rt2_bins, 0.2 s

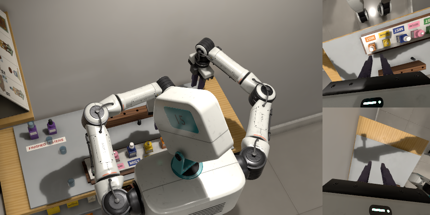R 569 -289 159, 0 0 -100, -99 -16 0, 36. L 431 -68 153, 0 0 -100, 14 99 0, 30. Base. Camera -544 404 1728, 54 -26 -80, -35 -94 7

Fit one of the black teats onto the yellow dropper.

0 128 128 128 128 128 128 184 159 140 119 128 128 137 196 128 128 128
